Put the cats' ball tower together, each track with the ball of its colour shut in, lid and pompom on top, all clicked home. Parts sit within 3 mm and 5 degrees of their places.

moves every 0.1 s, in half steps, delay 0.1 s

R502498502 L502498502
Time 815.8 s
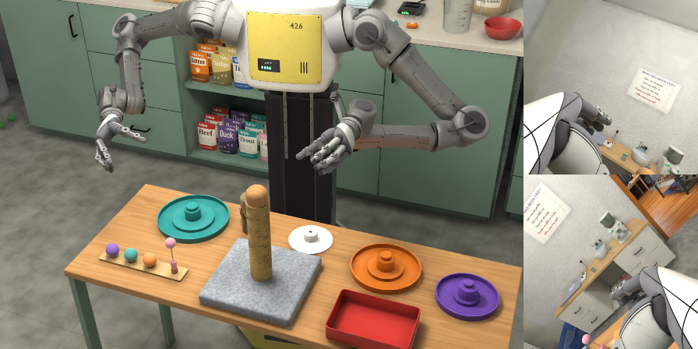C534 R392756661572520434431521431104t509490633i525612635m507613635r489613631e380725798 L517731605414529458469535588104t509510633i525388635m507387635r489387631e631753671

hold
Rr500489501
Rr499455493
Ri501500500r499438468
Rr500450443
Rr500479452
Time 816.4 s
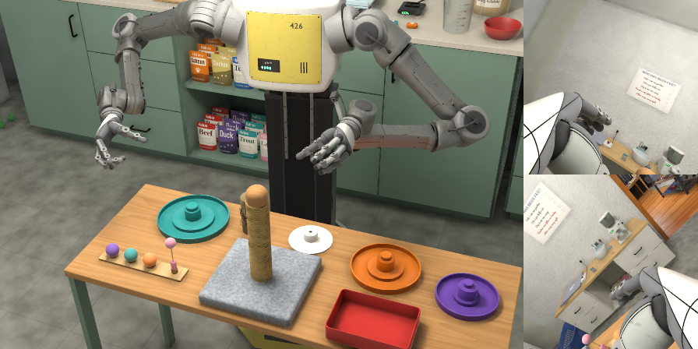C534 R392756661572520434431521431104t509490633i525612635m507613635r488554609e380725798 L517731605414529458469535588104t509510633i525388635m507387635r489387631e632753670

hold
Rr501500493
Rr501500498
hold
Lr499511501
Lr499545493
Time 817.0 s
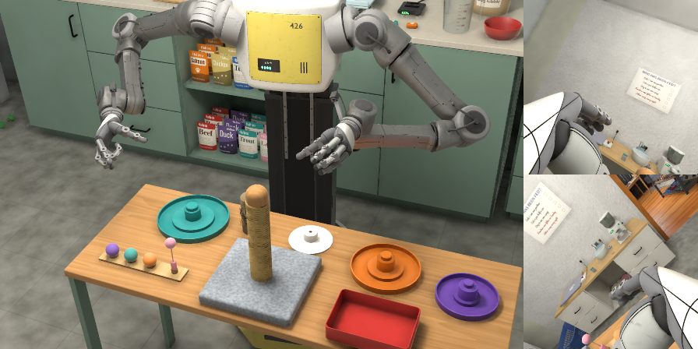C534 R392756661572520434431521431104t509490633i526612635m507613635r489544572e380725798 L517731605414529458469535588104t509510633i525388635m507387635r489387631e632753670

Li501500500r500562468
Lr501551444
Lr502521452
hold
Lr500500493
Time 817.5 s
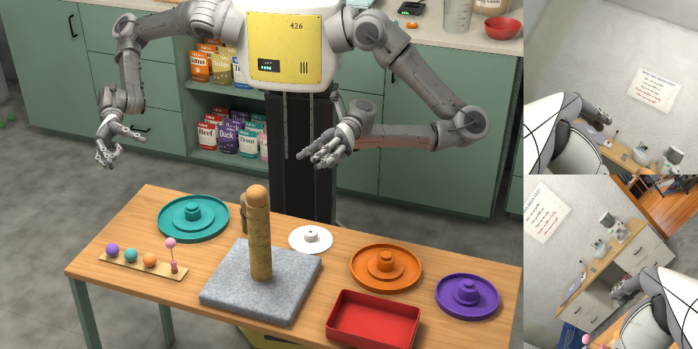C534 R392756661572520434431521431104t509490633i526612635m507613635r489544571e380725798 L517731605414529458469535588104t509510633i526388635m507387635r489457575e632753670

hold
R502492502 L502494502
R502478502e500482500 L502480502e500482500
R500462502e500464498 L502462502e500464500
R502452502e498454498 L502450502e500456498
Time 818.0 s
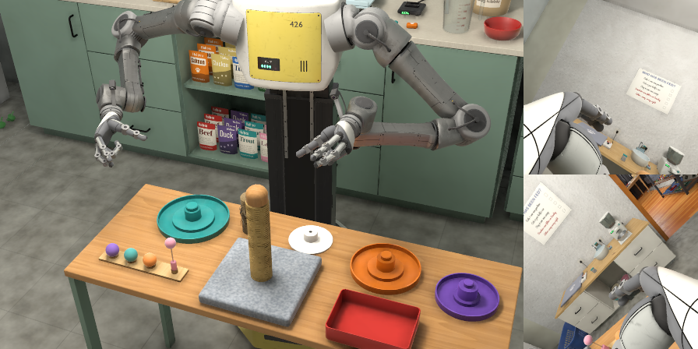C534 R392752661572519434431521431104t509490633i526612635m507613635r489544571e380721798 L517727605414529458469535588104t509510633i526388635m507387635r489457572e632749670

R502448502e498454500 L502448502e499456494
R502452502e500458500 L500454502e500458496
R502462500e500462498 L502464502e500460502
R502478500e502474496 L502478502e501470510
hold
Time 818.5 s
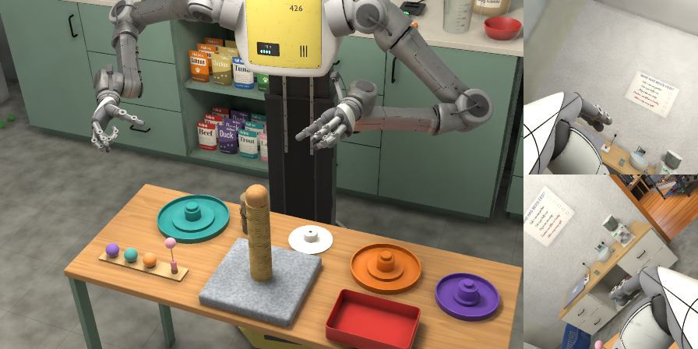C534 R392741661572520434431521431104t509490633i526612635m507613635r489544571e380711798 L517717605414529458469535588104t509510633i526388635m507387635r489457572e631740670

hold
hold
hold
hold
R503512488503500506500t501505501i500496501m500497500
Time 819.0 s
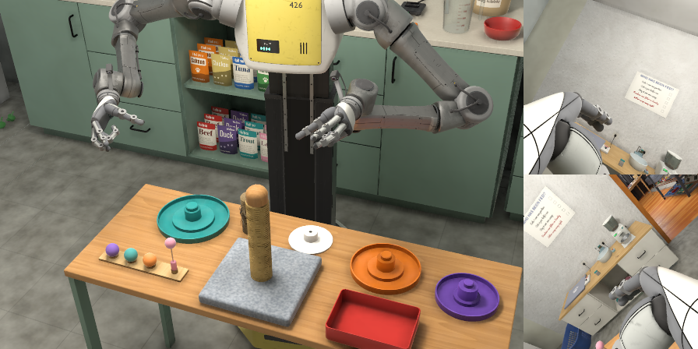C534 R392741661572520434431521431104t509490633i526612635m507613635r489544571e380710798 L517716605414529458469535588104t509510633i526388635m507387635r489457572e631738671

R502528472505502512500t501509501i500493501m500493500
R502544458510504521500t502511500i500491500m500490500
R504554449515504529500t502510500i500490499m500490500
R506556449517504533500t502509500i500491499m500490500
R506552455517506533500t502509500i500491500m500490500
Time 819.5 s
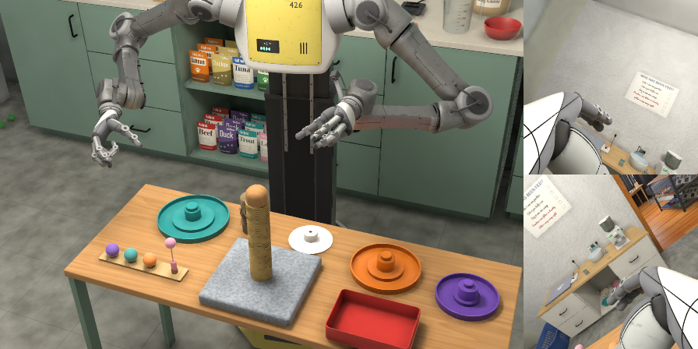C534 R392753651566537435427514434080t511504634i526599635m506601635r489544571e380721790 L517716605414529458469535588104t509510633i526388635m507387635r489457572e631738671

R506548457517506533500t502510500i500490500m500489500
R505546459517506535500t502511500i500489500m500489500
R505546459517506535500t502509500i500489500m500489500
R507546459517506533500t500504500i500498500m500498500e502542436
R506548457517506533500t501518497i499491499m500492498r500500497
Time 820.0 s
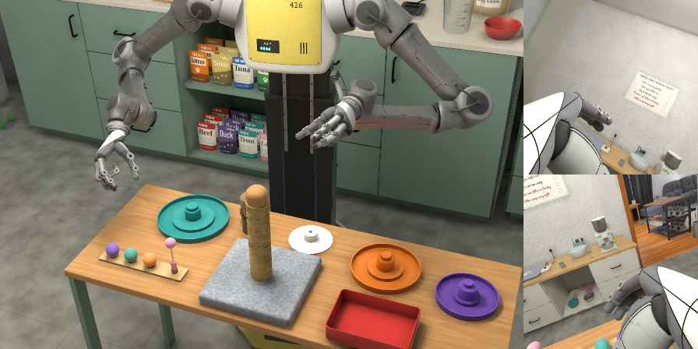C534 R392768639547565440421500439048t513519634i526582635m506583635r489544571e382736775 L517716605414529458469535588104t509510633i526388635m507387635r489457572e631738671

R506550455517504533500t500499500i500498500m500497500r500499500
R506552455517504533500t500501500i500498500m500498500r500500501
R506556453517506533500t499494501i500502501
R508558451517506531500i500501500e523540422
R508558453514504527500e524534426
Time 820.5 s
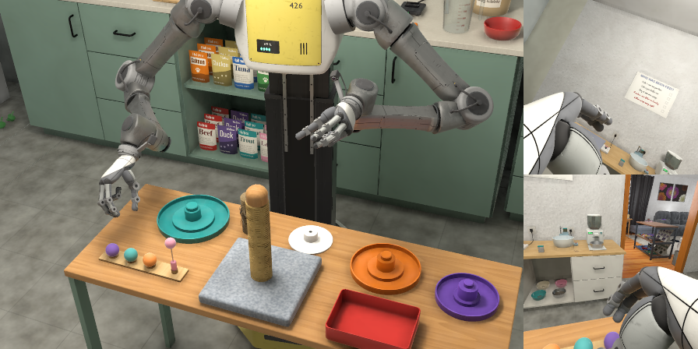C534 R393786625518585451420484442042t514522634i525580636m506580635r489544572e387750752 L517716605414529458469535588104t509510633i526388635m507387635r489457572e631738670

R505546465510502519500t500499500e523526446
R504530480505502510500e517516468
R503514494
R502504500500500502500
R500498502
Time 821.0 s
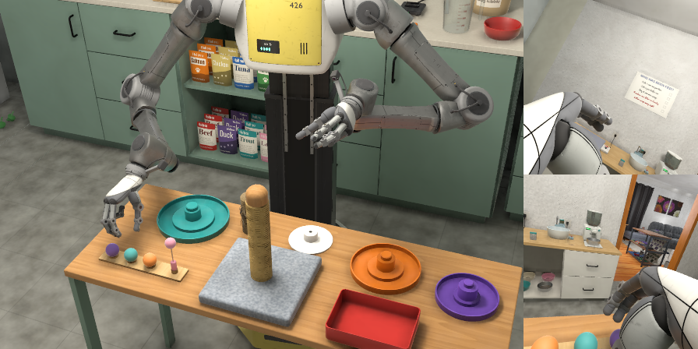C534 R393794620509589455421479442043t514521634i525580635m506580635r489544572e391754744 L517716605414529458469535588104t509510633i526388635m507387635r489457572e632738671

hold
hold
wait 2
R502496504
hold
hold
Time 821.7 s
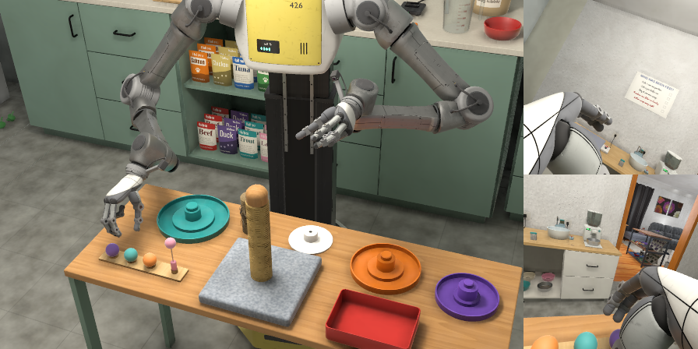C534 R394793620509589455422479442043t514521634i525580635m506580635r489544572e391754744 L517716605414529458469535588104t509510633i526388635m507387635r489457572e632738671

hold
R501514494
R503530486
R504544478
R504552474
R504546480
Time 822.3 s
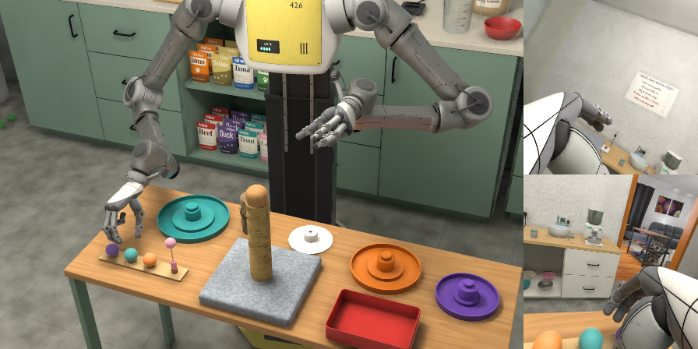C534 R394800617509589456422479442043t514521634i525580635m506580635r489544572e394756741 L517716605414529458469535588104t509510633i526388635m507387635r489457572e632738671

R505530488e512510481
R501512494
R500502500
hold
hold
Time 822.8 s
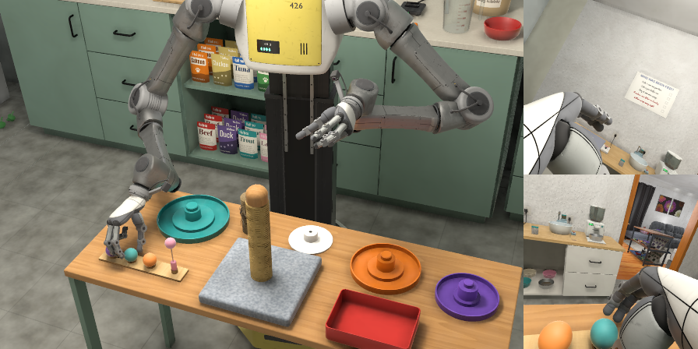C534 R395807613509589456422479442043t514521634i525580635m506580635r489544572e397759738 L517716605414529458469535588104t509510633i526388635m507387635r489457572e632738671

R500500500t500501500i500499500m500499500
R500502500t501504500i500496500m500496500
R500504498
Rt501504500i500496500m500496500
R500500500t501503500i500496500m500496500
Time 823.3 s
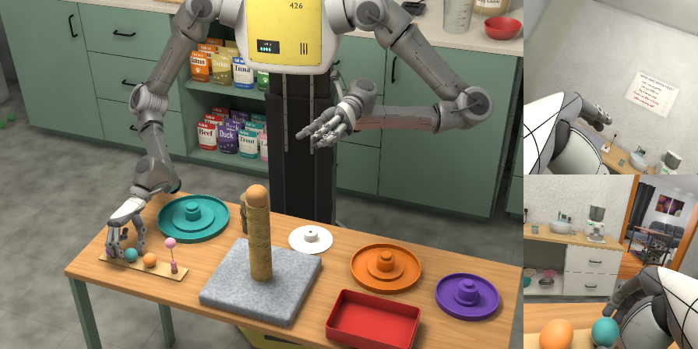C534 R395808613509589455422479442036t514525634i525576635m506576635r489544572e398759737 L517716605414529458469535588104t509510633i526388635m507387635r489457572e632738671

Rt500499500i500496500m500496500
Ri500501500m500496500
R500496502t500506499i500498499m500499499r500500499
R500482504t501514498i499496499m500497499r500500497
R505466508t501513497i499495499r500500497
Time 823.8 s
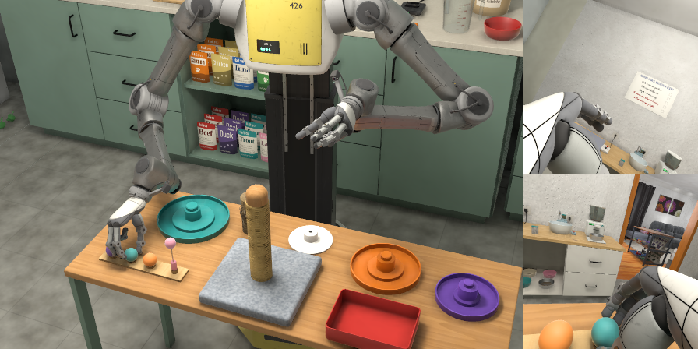C534 R395808613509589456421479442033t514525634i526575635m506574635r489544571e398759737 L517716605414529458469535588104t509510633i526388635m507387635r489457572e632738671

R516460527502498498500t501511498m500496499r500500497
R529468552502496498500t501511498i500493499m500494498r500500497e484488544
R537484575502492498500t501512498i499492499m500493498r500500497e488488565
R540498593502490496500t501514497m500492498r500500497e495486581
R537502601504490496500t501516496i499491498m500492497r500501497e494480589
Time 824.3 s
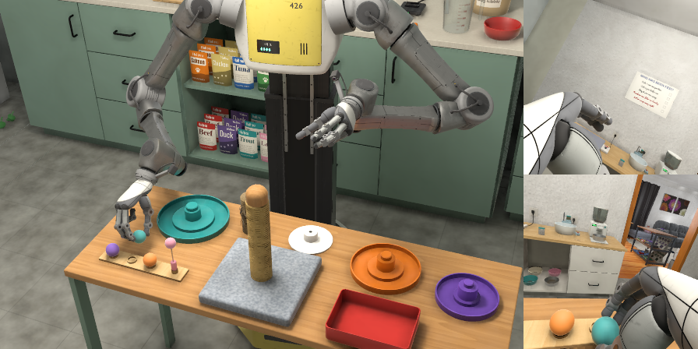C534 R401801625512590457424481438032t515527634i526574636m507574635r489544566e394757747 L517716605414529458469535589104t509510633i526388635m507387635r489457572e632738671

R533500604504488496500t501517496r500501497e492472591
R533494604504488496500t501517496r500501497e490466591
R535490603503488494500t501517496e492460589
R539488603505488494500t501517496m500493498r500501498e498458589
R541488601504490496500t501517496e503456584
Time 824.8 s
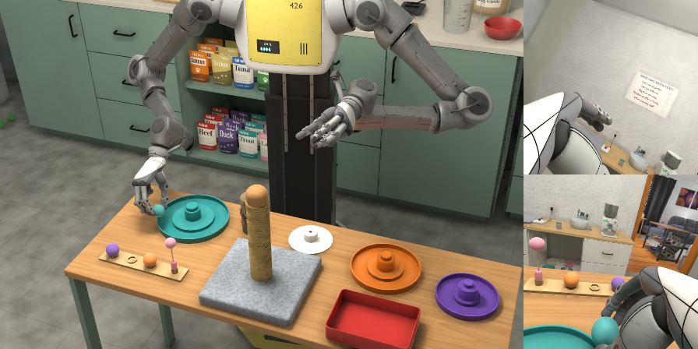C534 R411799653520590462429486430031t515527634i526574635m507573635r489545561e393749772 L517716605414529458469535589104t509510633i526388635m507387635r489457572e632738670

R538494589502492496500t501517496r500501499
R530502574502494498500t501517496
R518510547502496498500t501517496r500501500
R510514521t501517496
R503510508t501517496
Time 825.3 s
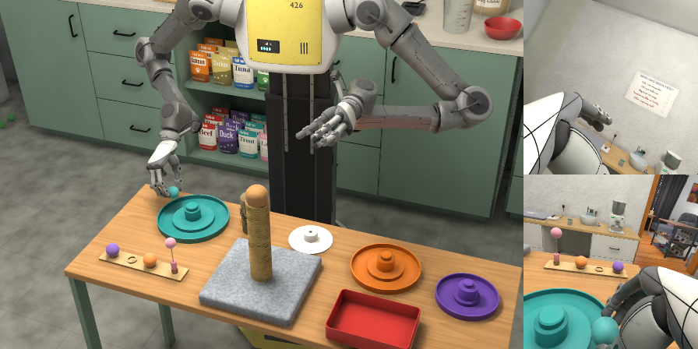C534 R418800672524590465433489426031t515527634i526574635m507574635r489547560e397741791 L517716605414529458469535588104t509510633i526388635m507387635r489457572e631738670

Rt501517496
R500500502t501517496
Rt501517496
Rt501517496
Rt501517496
R500504500t501517496
R502516500t501517496
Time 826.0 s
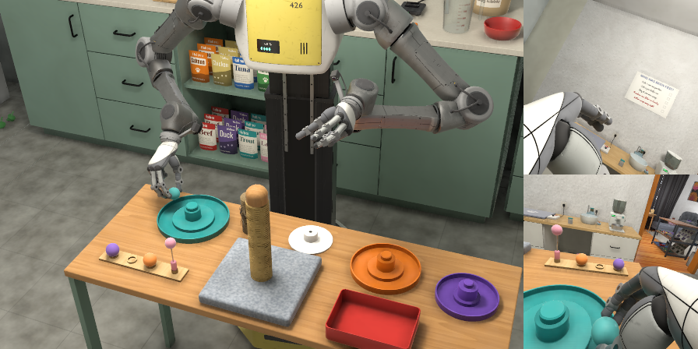C534 R418801672524590465433489426031t515527634i526574635m507574635r489547560e397741791 L517716605414529458469535588104t509510633i526388635m507387635r489457572e631738670

R502524500t501517496
R500526500t501517496
R500524502t501517496
R500520502t501517496e504506496
R500514502t501517496
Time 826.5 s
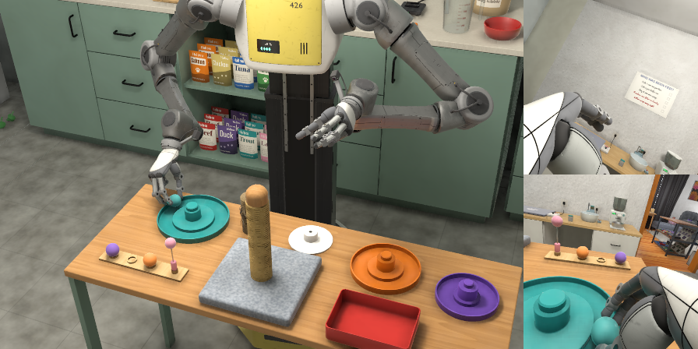C534 R419807672524590465433490426031t515527634i526574635m507574635r489547560e400744791 L517716605414529458469535589104t509510633i526388635m507387635r489457572e631738670

Rt501517496
Rt501517496
Rt501517496
Rt501517496
Rt501508498i499496499m500496499 L508506499t501495501i500504501m500503500
R500502502t500501500i500499500m500499500 L520520498504498498500t501491501i500508501m500507500
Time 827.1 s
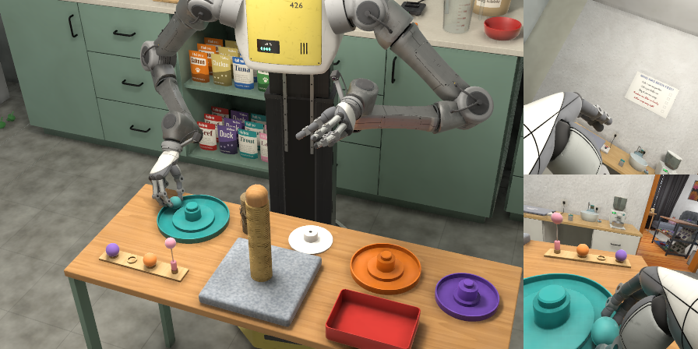C534 R419809672524590465433489426031t515527634i526574635m507574635r489547560e401744791 L517716605414529458469535588104t509510633i526388635m507388635r489457572e631738670

Rt500499500i500501500m500501500 L536540493507496493500t502489500i500510500m500510500
R502498502 L545562484511494489500t502490500i500510500m500510500e533480529
R502484500t500500499i500501500m500501500 L550576480515492487500t502491500i500509500m500510500e532474525
R500468500t500499500i500501500m500501500 L552580479519490484500t502491500i500509500m500510500e530472520
R496458502t499496500i500505500m500505500 L555578483519490482500t502490500i500510500m500511500e529468516
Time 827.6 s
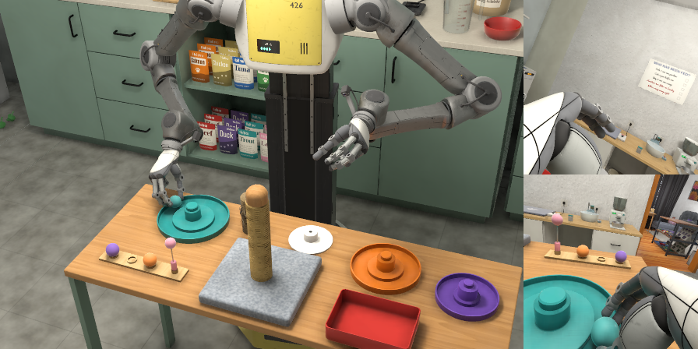C534 R419806672524590465433489426036t514524634i526576636m507576635r489547560e399743790 L529734600420543458467527590070t512492634i526406636m506405635r489457572e640733678

R492458503t499496500m500505500r500498505 L559578489520490480500t501496500i500509500m500506500e529464512
R474468506500504500500 L564576493522488480500t501497500i500503500m500505500e529462508
R449484510502510498500t500499500r500499506 L566576496524488480500t500497500i500501500m500502500r500500499e527460506
R423498513502516496500r500499506 L566572500524488478500t501484498i499507499m500508498r500499497e522460504
R407506514502522496500r500499505 L566572502522488478500t500499500i500501500m500502500r500499500e520462500
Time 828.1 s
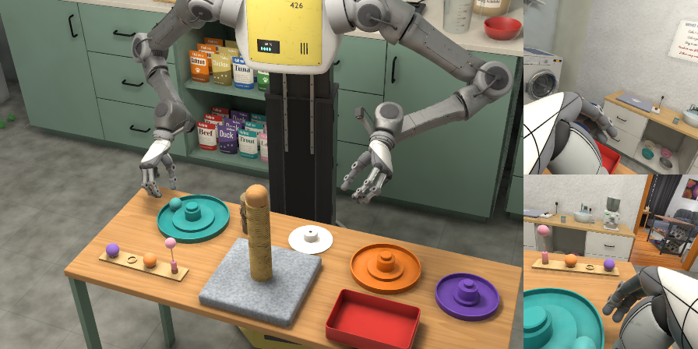C534 R410799673524590464430491430044t514520634i526581636m507580636r489545567e394738792 L545755598432562461462516591055t513484634i526413636m506413635r489457571e646725681

R401504513502526496500r500499503 L567572504522488478500i500499500r500500501
R400496507502526496500 L569572504522488480500t499506501
R416476503500526496500r500500501e478476498 L569572506522488480500
R436454500500524496500e471470494 L567574506520490480500
R450438500502522498500 L562572503517492483500
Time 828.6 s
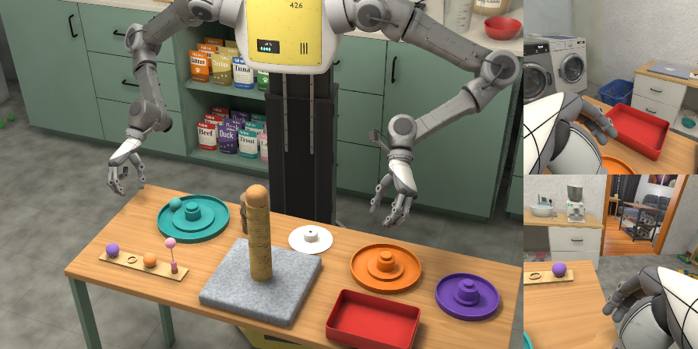C534 R384795675520589460414496449044t514520634i526581636m507580636r489544571e387729793 L566778600451582471454504588053t513484634i525414636m506415635r489457571e651716682

R454432506502518498500 L556568503515492487500e502496500
R459444512502514498500 L540556503511494491500e498502496
R463468511502510500500 L518540500505496494500
R474486506 L504522500
R488494503500502500500 L500508500
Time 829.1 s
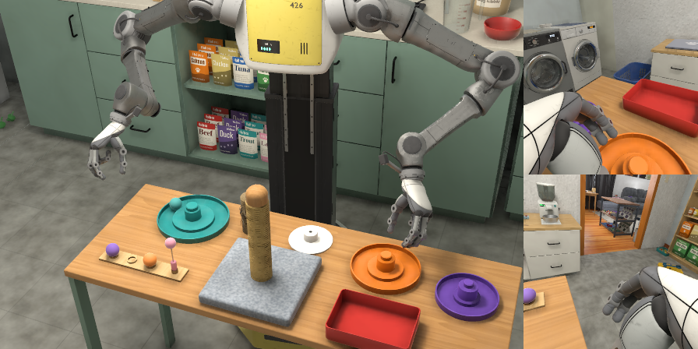C534 R374784676517590459409498459044t514520634i526581636m507580636r489544571e382721793 L575792600458587476450500587053t513484634i525414636m506415635r489457571e651717682

hold
hold
hold
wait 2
L502496502
hold
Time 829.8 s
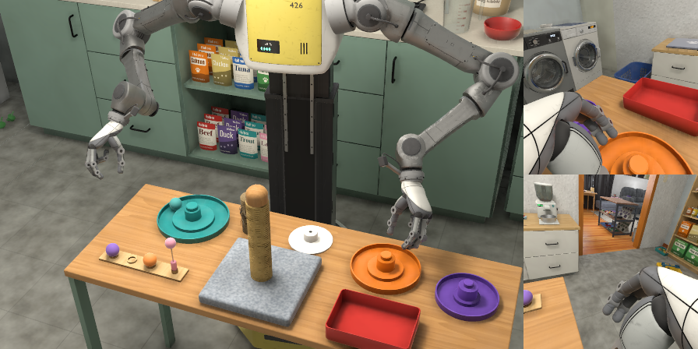C534 R373784676517590459408499460044t514520634i526581636m507580636r489544571e382720794 L575792600459588476450500587053t513484634i525414636m506415635r489457571e650718682

hold
hold
L490514497
L481532494
L475548490502500500500
L471556488e465550485
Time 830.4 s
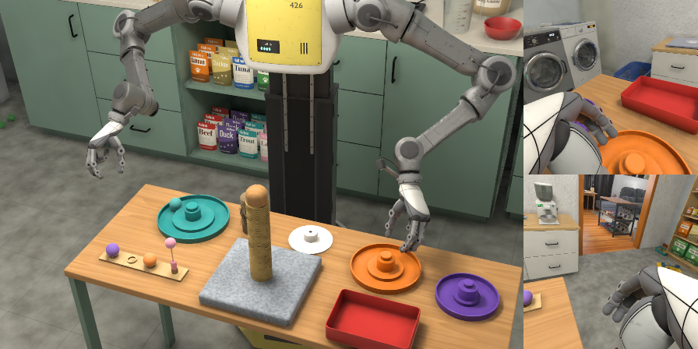C534 R373784676516590459408498460044t514520634i526581636m507580636r489544571e382720793 L573795599458588476450500587053t513484634i525414636m506415635r489457571e648722682

L475546488
L483532491
L494516499
hold
hold
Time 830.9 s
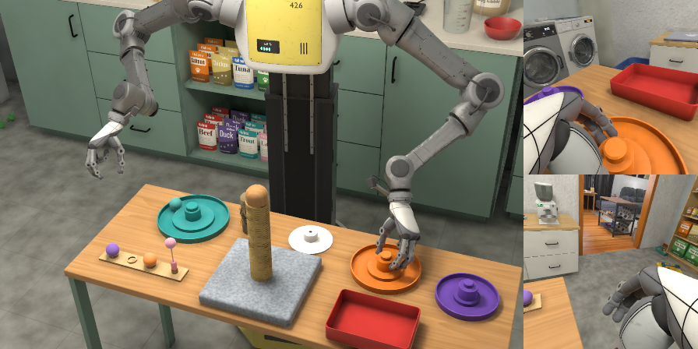C534 R373784676517590459408499460044t514520634i526581636m507580636r489544571e382720794 L568806596458588477450499587053t513484634i525414636m506415635r489457571e641732680

L500498500
hold
hold
L500500500t501495500i500504500m500503500
L500502500t501494500i500505500m500505500
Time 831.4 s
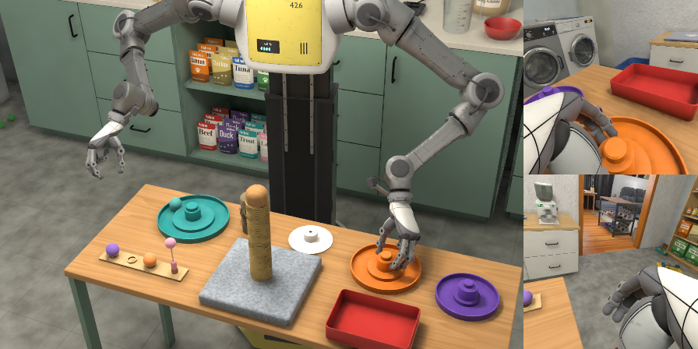C534 R373784676517590459408499460044t514520634i526581636m507580636r489544571e382720794 L568806596459588476450499587053t513484634i525414636m506415635r489457571e641732680

L500504500t501494500i500505500m500505500
L500502500t501496500i500506500m500505500
Lt500500499i500501500m501500500
Lt501484497i499508499m500507498r500500498
Lt503467490i498516496m500515495r500500497
Lt505456483i498522493m499521492r500500497
Lt505457484i498522494r500500497
